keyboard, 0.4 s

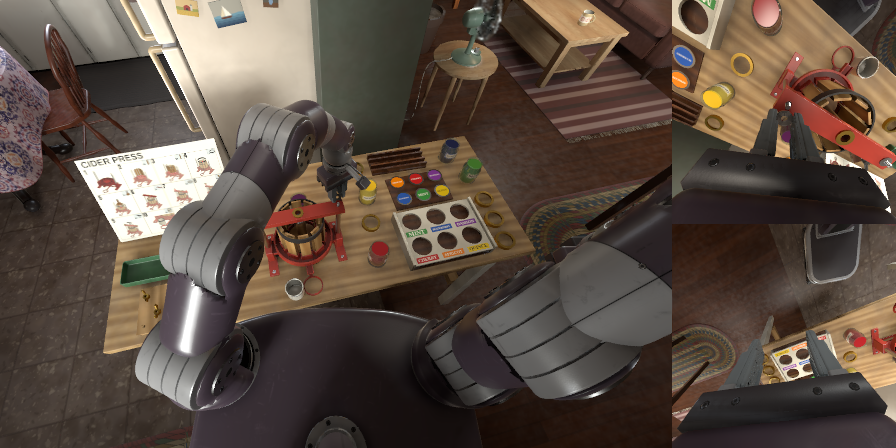R 431 588 203, -1 100 0, -100 -1 -1, 60. L 1 699 502, -1 100 0, -82 0 -57, 21. Base. Camera 967, 0 87 50, 100 0 0

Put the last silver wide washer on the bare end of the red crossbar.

L> a2 s1 x21
